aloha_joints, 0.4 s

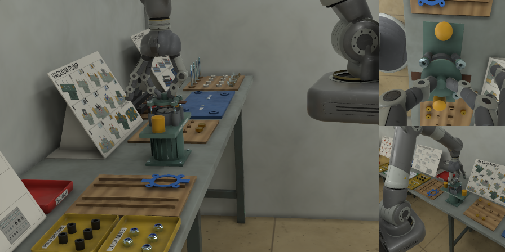R joints -24 23 -8 102 -14 65 -16, 566 165 203, 0 0 -100, 97 23 0, 13, tips 0 -21 175, 30 94 177, 0 16 178, -30 96 176. Torso joints 723. Base. Camera -161 1557 541, 41 -87 -27, -91 -41 -6
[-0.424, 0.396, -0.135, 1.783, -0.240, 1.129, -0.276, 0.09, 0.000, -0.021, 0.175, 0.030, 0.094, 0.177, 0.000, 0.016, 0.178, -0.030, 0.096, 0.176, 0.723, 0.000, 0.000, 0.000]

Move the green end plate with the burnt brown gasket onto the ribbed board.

[-0.423, 0.382, -0.136, 1.770, -0.254, 1.162, -0.286, 0.00, 0.000, -0.006, 0.169, 0.030, 0.094, 0.177, 0.000, -0.006, 0.167, -0.030, 0.095, 0.176, 0.723, 0.000, 0.000, 0.000]
